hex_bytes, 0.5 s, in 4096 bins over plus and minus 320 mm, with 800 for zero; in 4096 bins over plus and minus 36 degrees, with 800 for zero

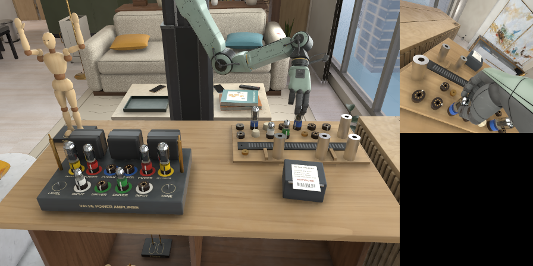R 378 598 1106, 0 100 0, -25 0 -97, 21, tips 20 37 148, 31 78 150, 7 77 149, -13 48 75. Base. Camera 703, -2 53 85, 100 4 0

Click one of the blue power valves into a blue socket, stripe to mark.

8017FE6E5800800800F0B8008008008008008008008008008008047E8800800800
